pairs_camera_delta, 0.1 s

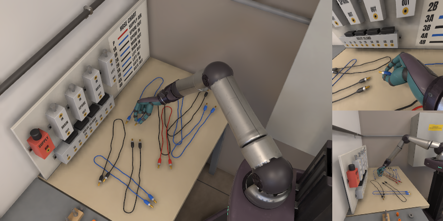R -122 42 1500, -39 90 20, -84 -44 32, 2, tips 16 35 124, 16 59 125, 6 45 63, -10 43 56, -22 42 51. Base. Camera 1280, 0 -59 -80

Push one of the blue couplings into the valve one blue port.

position x=+12 y=+23 z=-11 rotation rx=-0.5 ry=+7.1 rz=+10.3 grip=-2 thumb thumb_x=+1 thumb_y=+6 thumb_z=-2 index index_x=+1 index_y=-6 index_z=-2 middle middle_x=+0 middle_y=+0 middle_z=+0 ring ring_x=+0 ring_y=+0 ring_z=+0 little little_x=+1 little_y=-1 little_z=+1 | base forward=+0 left=+0 turn_left=+0.0
